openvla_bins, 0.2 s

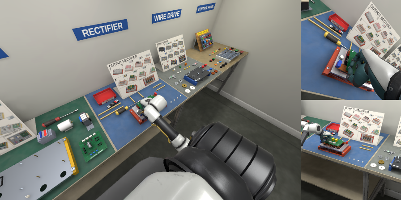R -37 72 761, -4 61 79, -55 -68 49, 1, tips 17 34 106, 18 56 108, 6 44 66, -10 40 59, -21 40 54. Base. Head -39 48. Camera 698, 0 -67 -75

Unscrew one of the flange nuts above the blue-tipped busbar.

127 128 128 127 84 78 1 128 125 130 127 131 130 128 128 128 128 129 128 128 129 127 128 128 128 128 128
